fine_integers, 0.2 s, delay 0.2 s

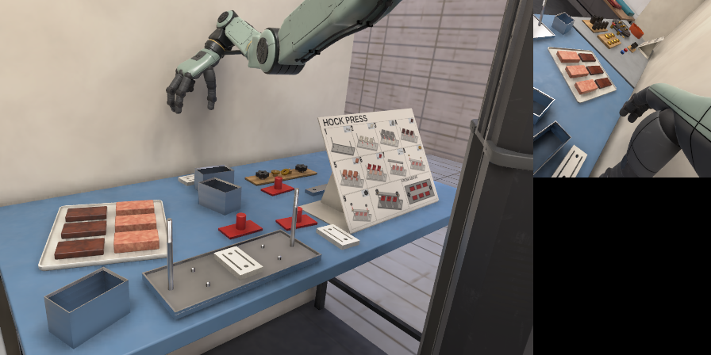R 643 -387 242, 10 -4 -99, 45 89 1, 100, tips 20 -3 148, 31 116 150, 8 116 150, -13 48 79. Base. Camera 46 655 448, 30 -89 -33, -94 -34 6
64313,-38711,24198,7057,29518,-207,9999,1972,-324,14844,3092,11580,14995,799,11589,14980,-1339,4843,7930,0,0,0

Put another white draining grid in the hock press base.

64313,-38757,20393,7058,29511,-212,10039,1961,-321,14841,3096,11582,14993,793,11652,14977,-1392,4826,7882,10,0,-5
